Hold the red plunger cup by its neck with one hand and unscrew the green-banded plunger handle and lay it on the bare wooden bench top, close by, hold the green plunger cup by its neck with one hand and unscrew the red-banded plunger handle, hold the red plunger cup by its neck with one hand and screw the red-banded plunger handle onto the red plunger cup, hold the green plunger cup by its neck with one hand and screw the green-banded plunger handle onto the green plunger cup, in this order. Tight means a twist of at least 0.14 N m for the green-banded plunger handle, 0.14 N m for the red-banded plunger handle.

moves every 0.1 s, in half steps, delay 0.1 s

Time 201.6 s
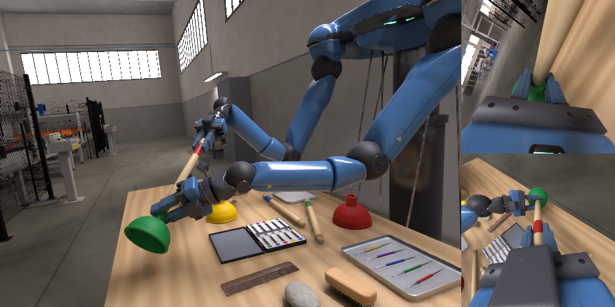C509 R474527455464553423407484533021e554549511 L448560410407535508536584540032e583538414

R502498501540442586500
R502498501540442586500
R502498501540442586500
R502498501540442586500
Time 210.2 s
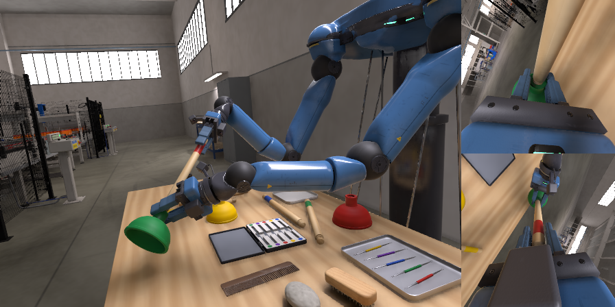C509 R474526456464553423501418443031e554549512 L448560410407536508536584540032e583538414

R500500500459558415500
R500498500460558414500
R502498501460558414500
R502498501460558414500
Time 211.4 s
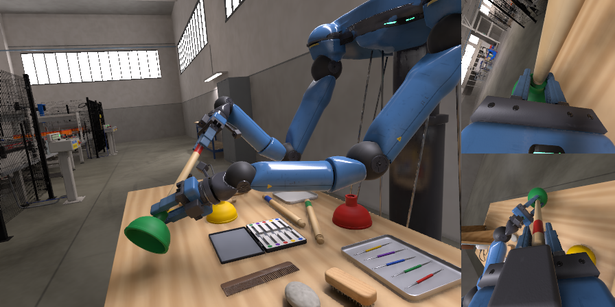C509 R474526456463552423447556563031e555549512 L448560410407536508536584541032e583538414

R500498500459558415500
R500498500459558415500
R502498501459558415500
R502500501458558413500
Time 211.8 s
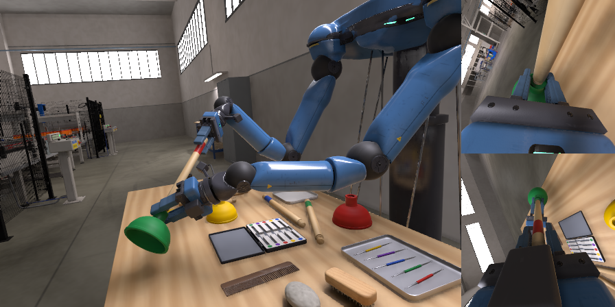C509 R474526456464552423522585548031e554549512 L448560410407536508536584540032e583538414

R502500501458558413500
R500498500460558414500
R501498498459558415500
R501500498459560415500
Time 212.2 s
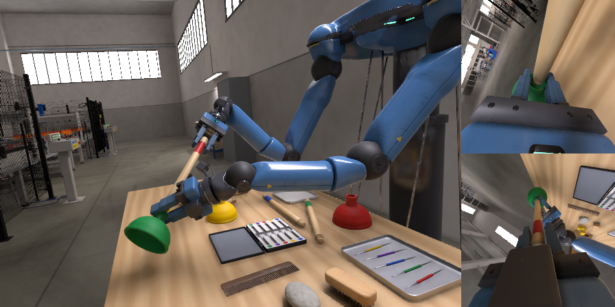C509 R474526457464552423583556500031e554549512 L448560410407536508536584540032e583538414

R502500501460558414500
R502498501460558414500
R500498500463554420469
R500498500477534452500
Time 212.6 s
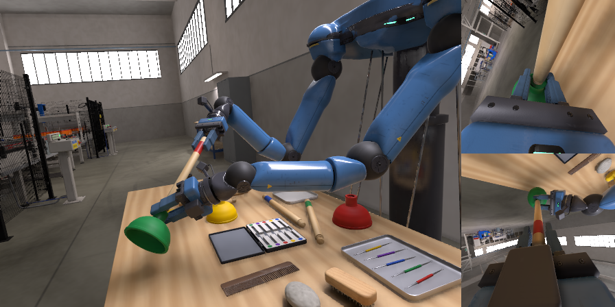C509 R474526456464552423583481448031e554549512 L448560410407536508536584540032e583538414

R502498501493512483500
hold
hold
hold
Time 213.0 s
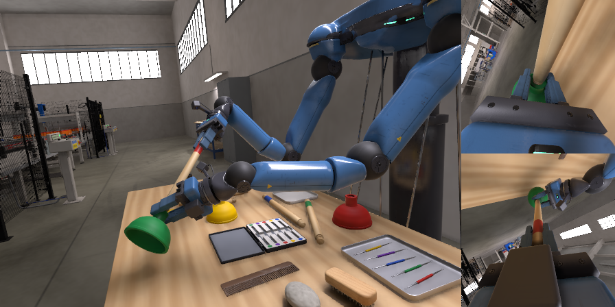C509 R474526456463552423574466442021e555549512 L448560410407535508536584540032e583538414

hold
R502500501518474537500
R502500501535450573500
R502500501539442583500
R502498501541442585500
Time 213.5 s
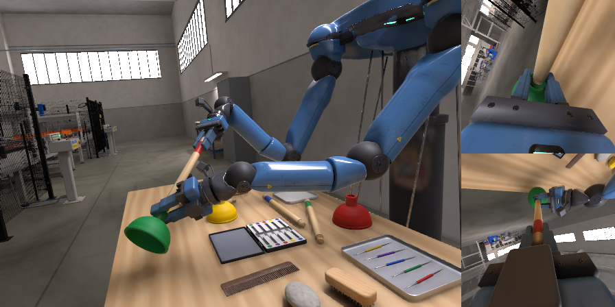C509 R474526457463552423589495454021e555549512 L448560410407535508536584540032e583538414

R502498501541442585500
R500498500541442585500
R500498500542442587500
R502498501542442587500
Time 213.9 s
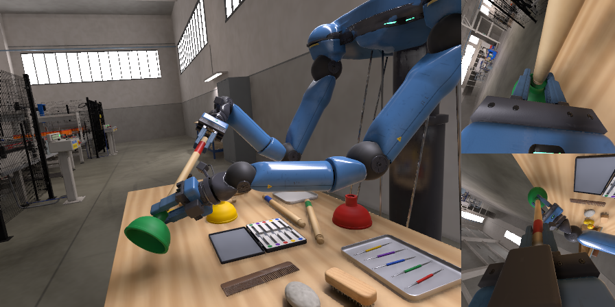C509 R474526457464552423580560503021e554549512 L448560410407535508536584540032e583538414

R502500501540442586500
R502500501540442586500
R502498501540442586500
R500498500540442586500
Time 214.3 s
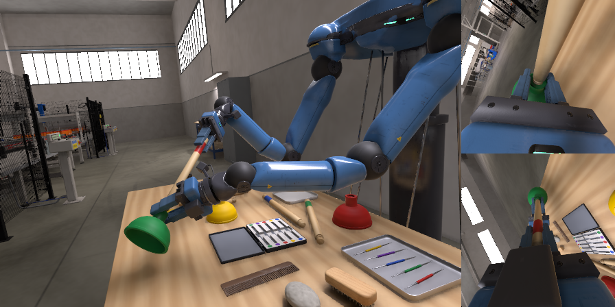C509 R474526457464552423516585550021e555549512 L448560410407535508536584540032e583538414

R500498500540442586500
R502498501540442586500
R502498501540442586500
R502498501540442586500
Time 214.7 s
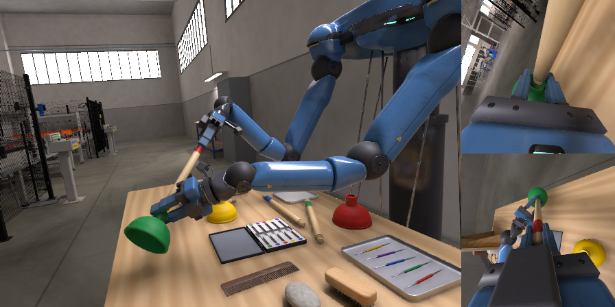C509 R474526457464553423442552563021e554549512 L448560410407535508536584540032e583538414

R500498500540442586500
R500498500540442586500
R502498501540442586500
R502498501540442586500
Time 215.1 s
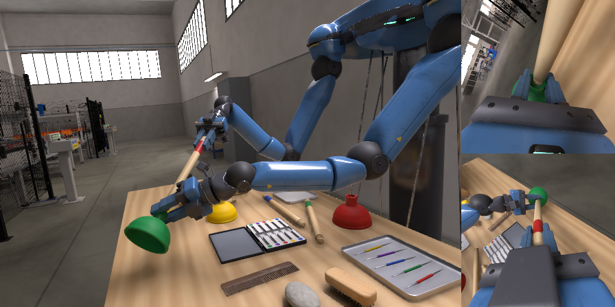C509 R474526457464553423407484533021e554548512 L448560410407535508536584541032e583538414

R503498500540442586500
R503498500540440586500
R502498501540440586500
R502500501538442585500
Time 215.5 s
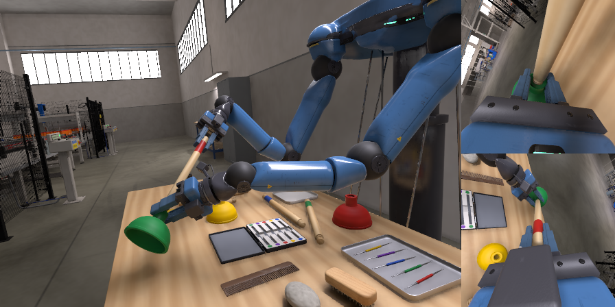C509 R475526457463553423435427481021e554549512 L448560410407535508536584541032e583538414

R502500501538442585500
R502498501540440586500
R500498500541440585500
R503498500537446580521
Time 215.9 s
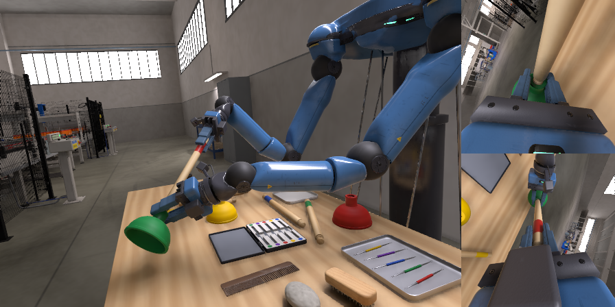C509 R475526457463552423507419442021e555549512 L448560410407535508536584540032e583538414

R503500500523466550500
hold
R500498500
hold
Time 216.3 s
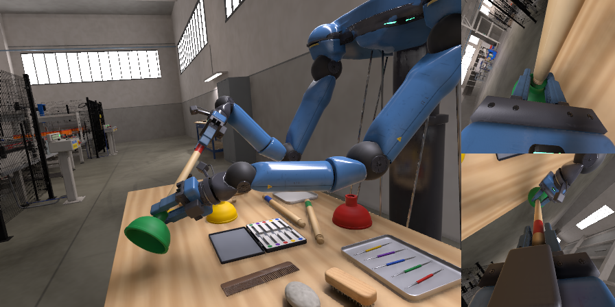C509 R475526457463552423551442436042e555549512 L448560410407535508536584541032e583538414

hold
hold
hold
R502500501486522468500
R502500501470544435500
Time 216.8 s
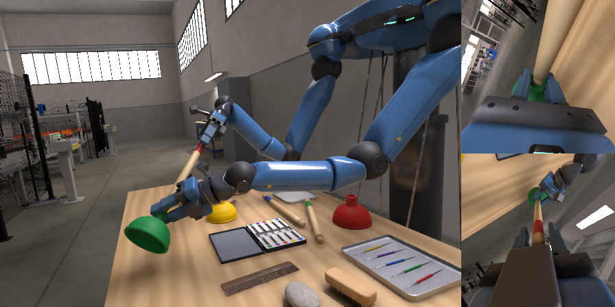C509 R475526457463552423547439436042e555549512 L448560410407536508536584540032e582538414

R500498500465550424500
R500498500465552424500
R502500501463552423500
R503500500463552423500
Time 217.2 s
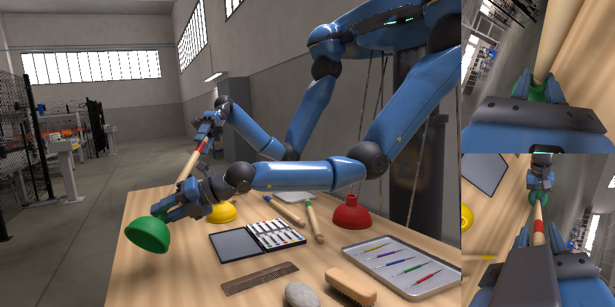C509 R475526457464553423480415451042e554548512 L448560410407536508536584540032e583538414

R501498498465552424500
R501498498465552424500
R502500501463552423500
R502500501463552423500
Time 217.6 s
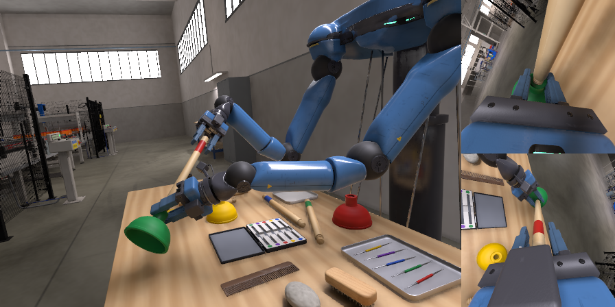C509 R475526457464553423423436493042e554549512 L448560410407536508536584540032e583538414

R502498501465552424500
R497494498464550426500 L500498500503498500500
R480478486465538439500 L500502500513494495500
R462458471465530452500 L500506503530488489500
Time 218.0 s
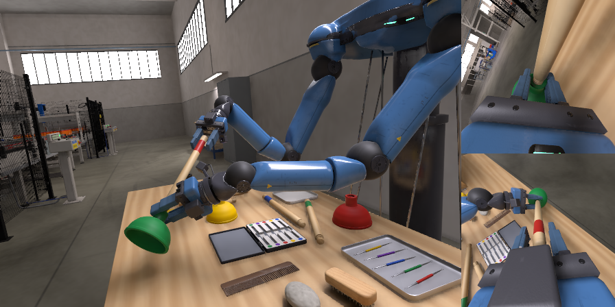C509 R474525457464552422408491537042e554548512 L448560410407536508536583543032e582538414

R444446447466540457500 L498510506543482484500
R435444428473556459500 L497512505551478482500
R442458418486562468500 L498512503550478484500
R453478416500560478500 L500510503545480488500
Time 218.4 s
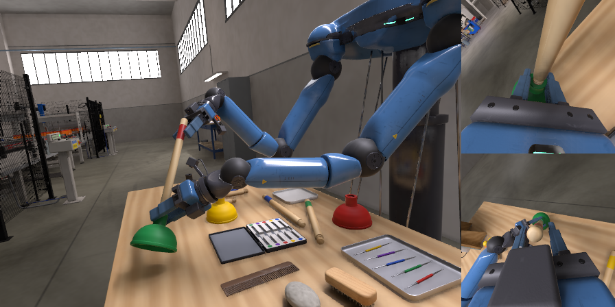C509 R461514444453547426429529564042e546542506 L448563411411545509536559572032e580536414

R466498420512556486500 L499506504540484491500
R473512427520550489500 L499506504536486494500
R479524432525546493500 L499508504535486495500
R483534437529542493500 L499508504533486494500
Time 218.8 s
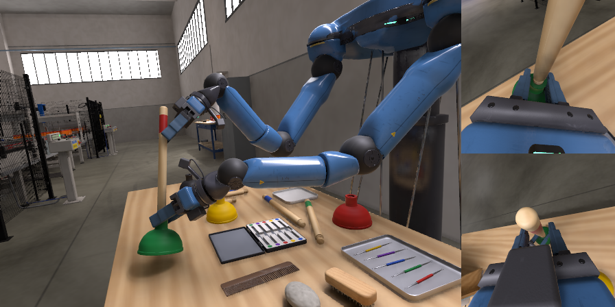C509 R453515427434560454463528589042e543534488 L447565412413548512529531590032e578534414

R487544442530540492500 L500508503532486496500
R492552448529540493500 L500512503528488498500
R499564460528540495500 L500518503526490498500
R501568471522542496500 L499518502520492499500
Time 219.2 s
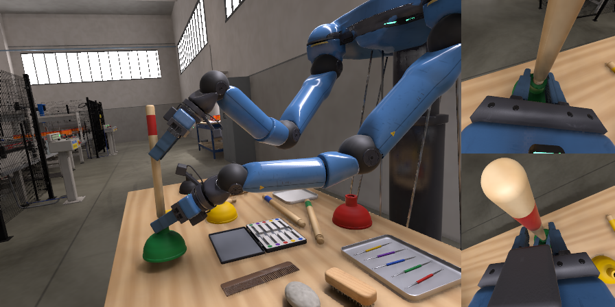C509 R450526415429570489493509599042e543524471 L447568412413547514521508598032e578534413

R501554484513540499500 L499520502512496501500
R502534494507534500460 L500522500504498501500
R502516501504520501460 L502514501
R503502502502508501460 L502502501
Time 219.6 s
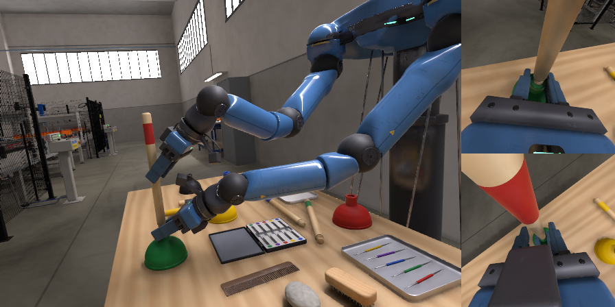C509 R450536412431571515521500598042e544513461 L447573412413546515517500598032e577533413

L502498501500500500500
hold
R500500500500498500471
hold
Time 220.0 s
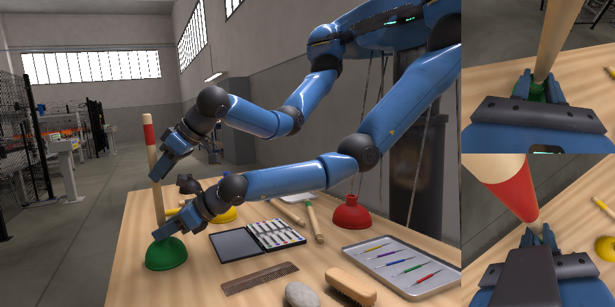C509 R450536412431570516522500598021e544512460 L447573412413546515517500598032e577533413

hold
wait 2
R500500500500484500500
R500500500500466500500
R500500503500452500500
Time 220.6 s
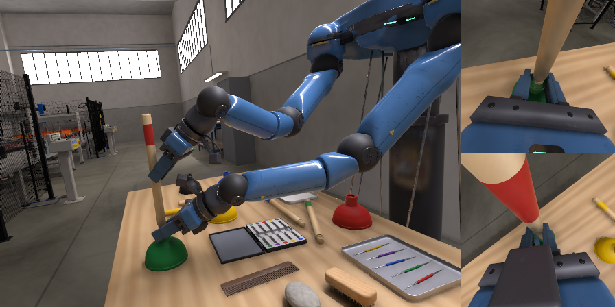C509 R450536412430571510513500599021e545517463 L447573412413546515517500598032e576533413

R500500503500442500500
R499500502500440500500 L502498501
R500500500502440501500
R500500500502438501500
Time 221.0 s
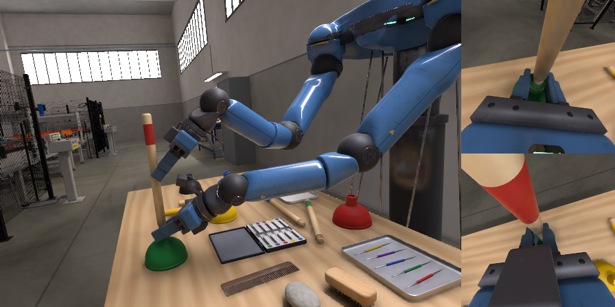C509 R450536412432571483477501597021e545525471 L447573412413546515517501598032e576533413

R500500500502438501500
R500498500500438500500
R500498500500438500500
R500496500500440503500
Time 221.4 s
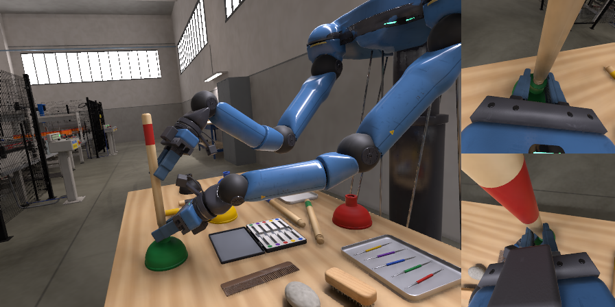C509 R450536412447571454435501576021e541528480 L447573412413546515517500598032e577533413

R500496500500440503500
R500494500500438500500
R500494500500440500500
R500494500499450502500
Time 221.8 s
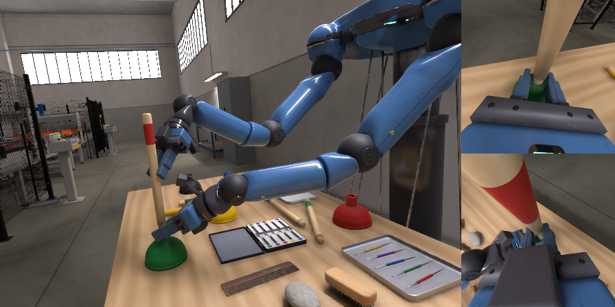C509 R450535412473571435408500539021e532522485 L447573412413546515517500598032e577533413

R502494501499460502500
R502494501500476500500
hold
hold
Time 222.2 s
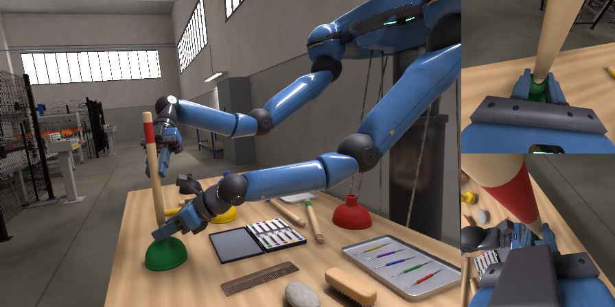C509 R450535412493571430400500509021e525512486 L447573412413546515517500598032e577533413

hold
hold
R500498500 L500498500500500500524
hold
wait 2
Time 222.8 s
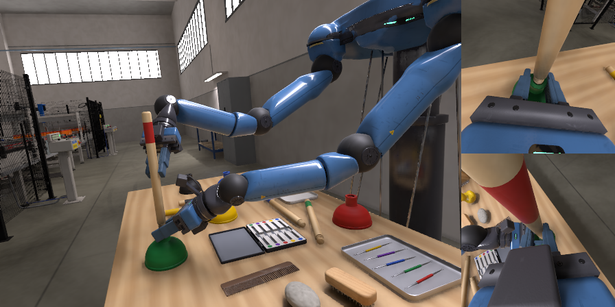C509 R450535412494571430400500509021e525511486 L447573412413546515517500598032e577533413

hold
hold
L510496500500500500510
L527486497497502500500
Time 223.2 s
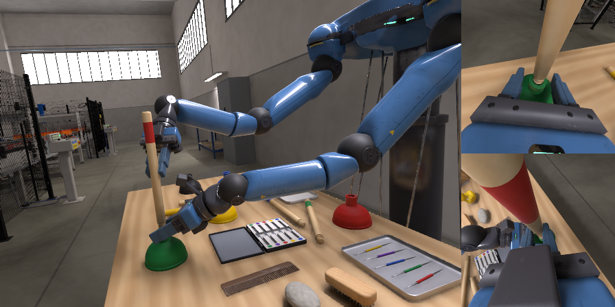C509 R450534412494571430400500509021e525511486 L447573412413546515517500598056e577533413

L550474491489506502500
L571466489478510504500
L572470491454520507500
L557482496427532510500
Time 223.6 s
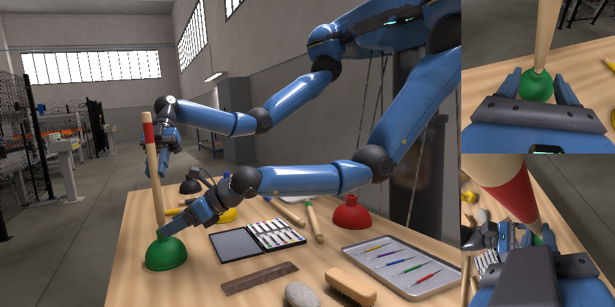C509 R450535412494571430400500509021e525511486 L457568411413546515521509597066e588542413

L544490496412540512500
L541494497404542511500
L543494498405542510500
L543494498405542507500
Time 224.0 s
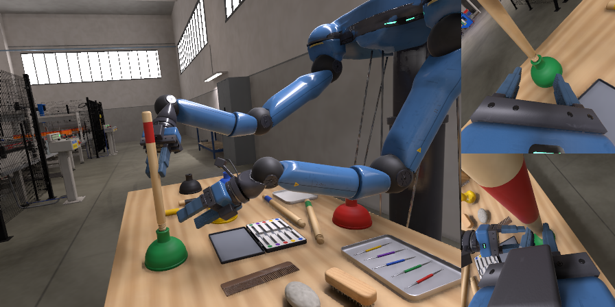C509 R450534412494571430400500509021e525511486 L468565409412547509541565564066e598549415

R502488501 L543492498404542504500
R502472501 L544492496404542504500
R509454497500498500500 L544494496406542503500
R527442492500494500500 L544494496407542501500
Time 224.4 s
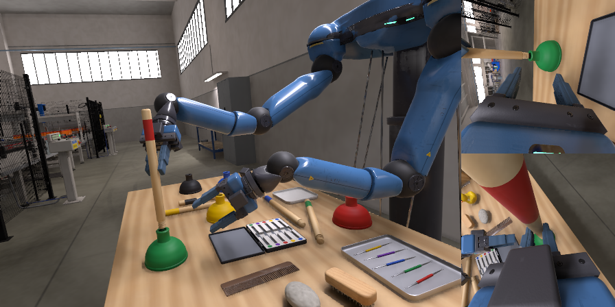C509 R450532412493571430400500509021e524511486 L478563409412548503547588490066e607553417

R556452486500488500500 L546492498405542500500
R589482477502482501500 L546492498405542497500
R609502469502480501500 L544492496404542494500
R615508468500478500500 L545492495405542493500
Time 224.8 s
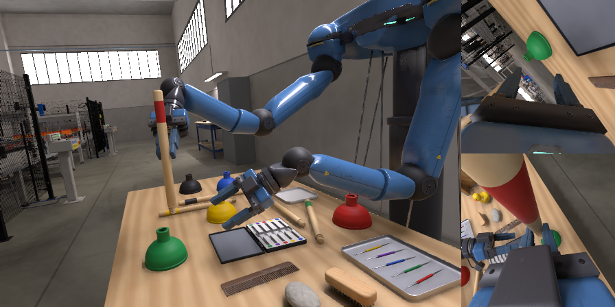C509 R465523408500572430400499499021e530517482 L489562408412548495530546416066e618557418

R617508469498478499500 L547492496406542491500
R615508471498478499500 L546494498405542490500
R614508470501478498500 L544494496406544488500
R614508470501478498500 L546492498407542486500
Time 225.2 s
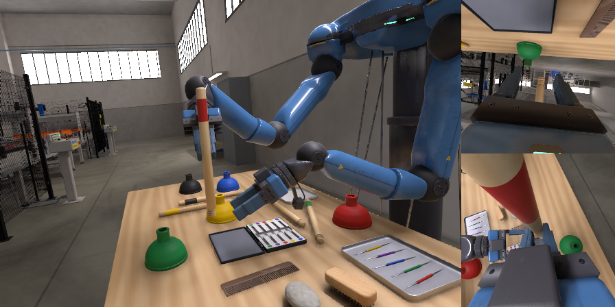C509 R487525402509571430401499485021e538526480 L498561407413548489503484401066e624558419

R604508473500482497500 L547492496405542485500
R586508477499484494500 L544490496407544484500
R561512486501488491500 L539484496407544484500
R531512495 L538484495405544483500
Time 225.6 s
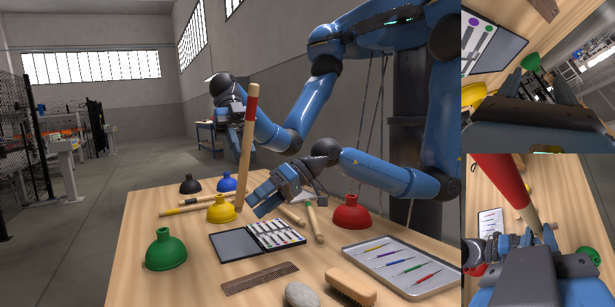C509 R508525396517571431404496473023e547532477 L509560406415550483469427439065e634560420

L538486495406542481500
L541488497408542478500
L544490496408542475500
R500498500 L547492496409542473500
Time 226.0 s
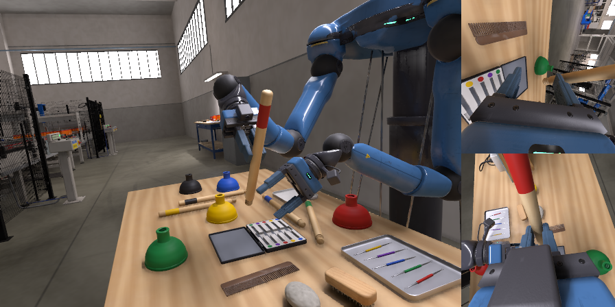C509 R512527395521571433405500470021e549532477 L518558406416548476448416513066e642560421

L547492496410542472500
L546492498410544469500
L541494497416540471500
L537494496428534474500
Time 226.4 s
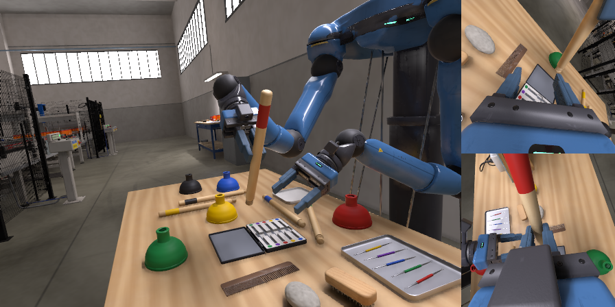C509 R512527395521571433405500470021e548532477 L529556405418548470449460577066e650560421

L527496497448524481500
L513498499477510491500
L502500501
L499498502500500500500
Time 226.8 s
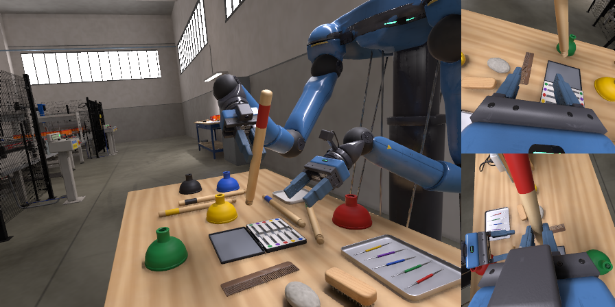C509 R512527395521571433405500470021e548532477 L534555404419547466462500592066e656559420

hold
L500500500
B498500500
B490500498
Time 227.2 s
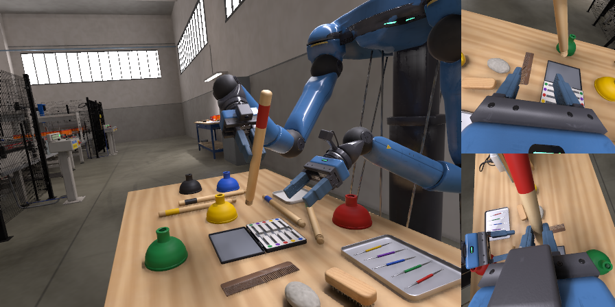C509 R512527395521571433405500470021e548532477 L534555404419547466462500592066e655559420

B480500495
B469500493
B460500492
B451501490
